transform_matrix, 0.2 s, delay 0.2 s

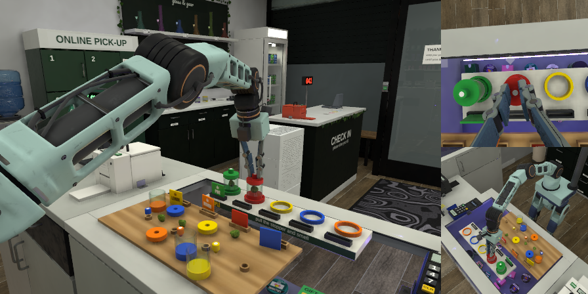R 764 154 121, 28 6 -96, 22 -98 0, 16. Base. Camera 53 -353 420, 72 65 -25, 67 -74 -1
matrix: 0.934 0.218 0.283 0.764 0.210 -0.976 0.060 0.154 0.289 0.003 -0.957 0.121; gripper: 0.016
base: 0.000 0.000 0.000

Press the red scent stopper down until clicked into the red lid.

matrix: 0.933 0.219 0.284 0.765 0.210 -0.976 0.061 0.154 0.291 0.003 -0.957 0.117; gripper: 0.032
